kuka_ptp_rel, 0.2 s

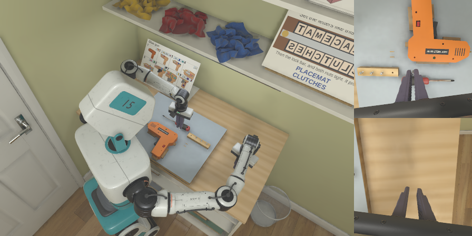R joints 84 33 -81 62 83 -93 18, 590 -271 87, -1 0 -100, 18 -98 0, 22. L joints 106 28 -110 93 -77 76 92, 483 120 106, 0 0 -100, -50 86 0, 8. Torso joints 376. Base. Camera -85 -565 1342, 38 48 -79, 82 -58 4

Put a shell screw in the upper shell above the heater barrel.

L: PTP_REL {A1 1.94, A2 8.97, A3 -1.27, A4 9.88, A5 -1.96, A6 -0.12, A7 0.95}
L: GRIP(6.0)
